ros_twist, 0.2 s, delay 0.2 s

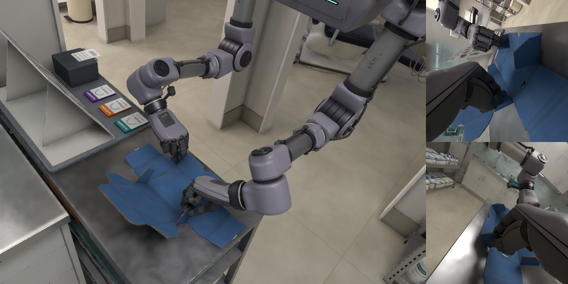R 377 -79 44, -1 24 -97, 3 97 24, 0, tips 14 40 123, 21 51 125, 5 52 124, -12 43 55, -28 40 51. L 476 83 46, 52 -21 -83, 10 98 -19, 0, tips 15 -40 124, 21 -52 125, 5 -51 125, -12 -42 56, -28 -39 51. Base. Camera 815 372 697, -58 -45 -68, -71 69 15

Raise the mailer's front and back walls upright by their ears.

right_twist: {linear: {x: 0.029, y: 0.000, z: -0.010}, angular: {x: -0.04, y: 0.37, z: 0.00}}
right_gripper: {position: 0.000}
right_thumb: {thumb_x: 0.006, thumb_y: 0.002, thumb_z: 0.002}
right_index: {index_x: 0.000, index_y: 0.000, index_z: 0.000}
right_middle: {middle_x: 0.000, middle_y: 0.000, middle_z: 0.000}
right_ring: {ring_x: 0.000, ring_y: 0.000, ring_z: 0.000}
right_little: {little_x: 0.000, little_y: 0.000, little_z: 0.000}
left_twist: {linear: {x: -0.034, y: -0.002, z: -0.028}, angular: {x: -0.01, y: -0.08, z: -0.01}}
left_gripper: {position: 0.000}
left_thumb: {thumb_x: 0.000, thumb_y: 0.000, thumb_z: 0.000}
left_index: {index_x: 0.000, index_y: 0.000, index_z: 0.000}
left_middle: {middle_x: 0.000, middle_y: 0.006, middle_z: -0.005}
left_ring: {ring_x: -0.001, ring_y: -0.007, ring_z: -0.005}
left_little: {little_x: -0.001, little_y: -0.005, little_z: 0.000}
cmd_vel: {linear: {x: 0.000, y: 0.000}, angular: {z: 0.00}}
